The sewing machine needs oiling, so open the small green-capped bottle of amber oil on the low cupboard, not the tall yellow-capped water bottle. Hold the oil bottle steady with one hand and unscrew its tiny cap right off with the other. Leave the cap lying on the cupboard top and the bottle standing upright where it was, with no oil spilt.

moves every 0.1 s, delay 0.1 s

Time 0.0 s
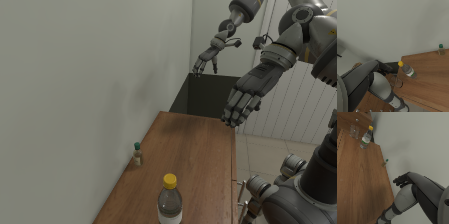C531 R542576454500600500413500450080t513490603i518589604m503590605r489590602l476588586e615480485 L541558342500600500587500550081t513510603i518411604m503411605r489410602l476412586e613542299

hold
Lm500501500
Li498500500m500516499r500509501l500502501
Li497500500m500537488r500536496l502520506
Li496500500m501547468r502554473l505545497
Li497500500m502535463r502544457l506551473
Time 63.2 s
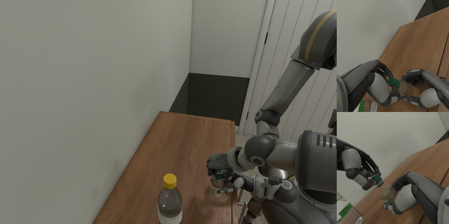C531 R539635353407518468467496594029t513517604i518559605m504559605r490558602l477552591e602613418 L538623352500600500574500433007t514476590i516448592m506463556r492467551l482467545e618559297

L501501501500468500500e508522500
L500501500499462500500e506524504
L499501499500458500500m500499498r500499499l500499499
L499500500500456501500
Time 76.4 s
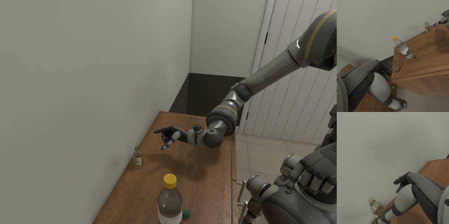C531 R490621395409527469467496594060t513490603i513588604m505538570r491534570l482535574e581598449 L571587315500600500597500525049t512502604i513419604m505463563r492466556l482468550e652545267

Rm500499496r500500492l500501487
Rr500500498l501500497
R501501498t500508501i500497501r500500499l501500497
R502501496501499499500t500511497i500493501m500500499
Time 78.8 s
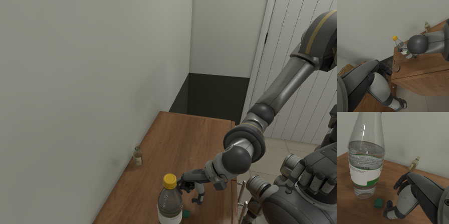C531 R513634339479594472417498555019t514517590i514562591m505536562r492534556l482532550e587601405 L571587315500600500597500525049t512502604i513419604m505463563r492466556l482468550e652545267

R502501494502498497500
hold
R500500499500500500500
hold
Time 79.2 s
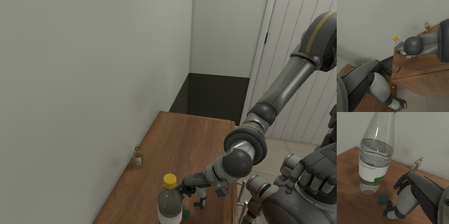C531 R514634337483595474415500553019t514517590i514562591m505536562r492534556l482532550e586599402 L571587315500600500597500525049t512502604i513419604m505463563r492466556l482468550e652545267

hold
R499505499e504502497
R498510498e506502493
R498516496e507501490
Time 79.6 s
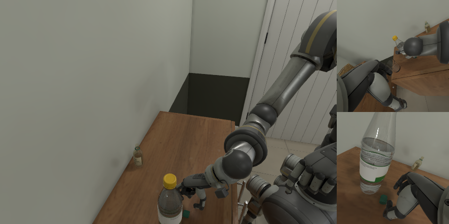C531 R513636336483595474415500553019t514517590i514562591m505536562r492534556l482532550e587599401 L571587315500600500597500525049t512502604i513419604m505463563r492466556l482468550e652545267

R497519494
R497519495
R497514496
R499509498
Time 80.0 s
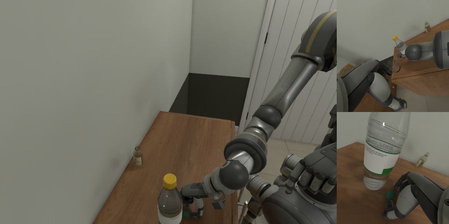C531 R512644334483595474415500553019t514517590i514562591m505536562r492534556l482532550e588599397 L571587315500600500597500525049t512502604i513419604m505463563r492466556l482468550e652545267

R499505499
hold
hold
Rt500502500i500498500
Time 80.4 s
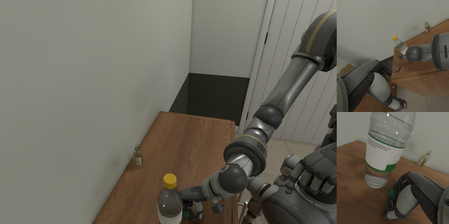C531 R512646334483595474415500553019t514517590i514562591m505536562r492534556l482532550e588598395 L571587315500600500597500525049t512502604i513419604m505463563r492466556l482468550e652545267

R500500500t500505500i500495500
hold
Ri501495500
Ri501495500
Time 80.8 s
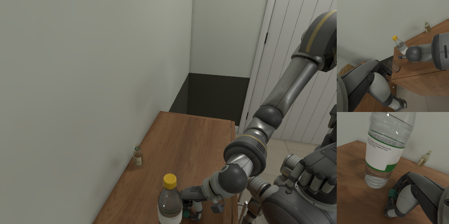C531 R512646334483595474415500553013t514521591i514557592m505536562r492534556l482532550e588598395 L571587315500600500597500525049t512502604i513419604m505463563r492466556l482468550e652545267

Rt501502500i501495500
Ri500495500
Rt500503500i500495500
Rt500503500i500495500
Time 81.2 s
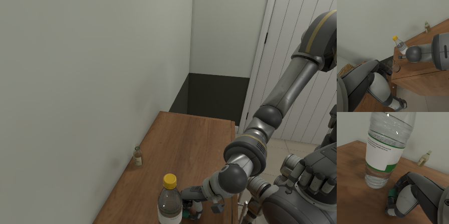C531 R512646334483595474415500553008t515523591i515552592m505536562r492534556l482532550e588598395 L571587315500600500597500525049t512502604i513419604m505463563r492466556l482468550e652545267

Rt500504500i501495500
Rt500504500i501495500
Ri501495500
Rt500503500i500496500
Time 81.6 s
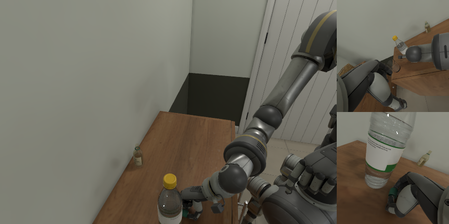C531 R512646334483595474415500553001t515528591i516546592m505536562r492534556l482532550e588598395 L571587315500600500597500525049t512502604i513419604m505463563r492466556l482468550e652545267

Rt500504500
Rt500501499i500499499
Rt501503498i501497498m500500499r500500499l500501499
Rt500502498m500500497r500500497l500500498
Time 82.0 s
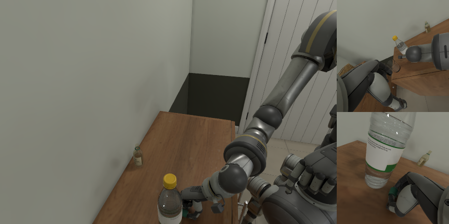C531 R512646334483595474415500553000t515529591i516544592m505536562r492534555l482532550e588598395 L571587315500600500597500525049t512502604i513419604m505463563r492466556l482468550e652545267

Rt500504498i500496498
Ri500496498m500500497l501500498
Rm500500497r500500498l501501498
Rr500500498
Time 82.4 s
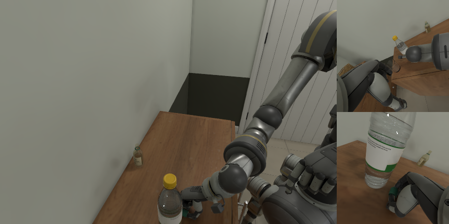C531 R512646334483595474415500553000t515530590i516542591m505536559r492534553l482533547e588598395 L571587315500600500597500525049t512502604i513419604m505463563r492466556l482468550e652545267

Rm500500497r500500498l500500498
R500498500r500500498l500500498
R500496502
R499493506
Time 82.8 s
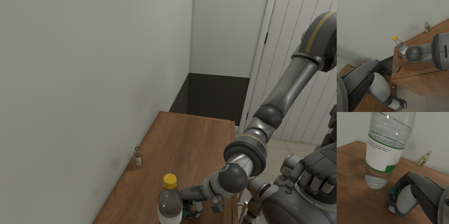C531 R512645334483595474415500553000t515530590i516542591m505536556r492534550l482533545e588598395 L571587315500600500597500525049t512502604i513419604m505463563r492466556l482468550e652545267

R498490510
R497490518m500501499r500501499l500501499
R496491526
R494494533
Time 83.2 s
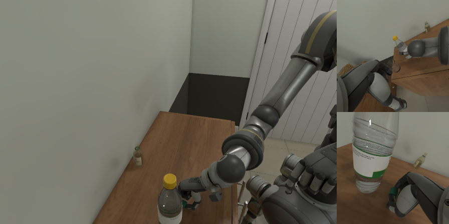C531 R511641340483595474416500553000t515530590i516542591m505537555r492534549l482534544e588600400 L571587315500600500597500525049t512502604i513419604m505463563r492466556l482468550e652545267

R494498537
R494504537
R494507533
R495508526e507507516
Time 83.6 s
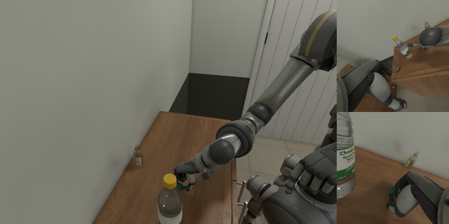C531 R508641356483595474415500553000t515530590i516542591m505537554r492535549l482534544e589605413 L571587315500600500597500525049t512502604i513419604m505463563r492466556l482468550e652545267

R497509518e507506509
R499509510e504503505
R499507505
R499505502
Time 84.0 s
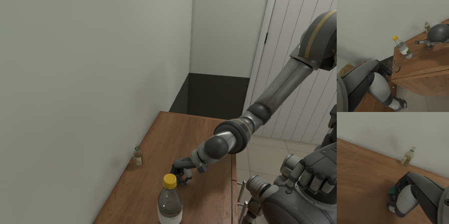C531 R507645363483595474415500553000t515530590i516542591m505537554r492535549l482534544e591608418 L571587315500600500597500525049t512502604i513419604m505463563r492466556l482468550e652545267

R500503501
R500501500
hold
hold
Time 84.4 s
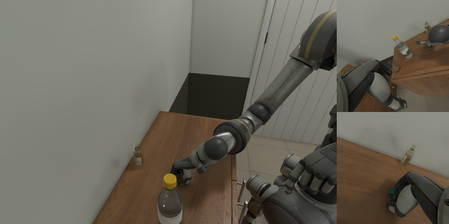C531 R507646363483595474415500553000t515530590i516542591m505537554r492535549l482534544e592608418 L571587315500600500597500525049t512502604i513419604m505463563r492466556l482468550e652545267

Rt500502499i500498499
Rt501500500i500499500
Rt500499500i500501500
Rt500499500
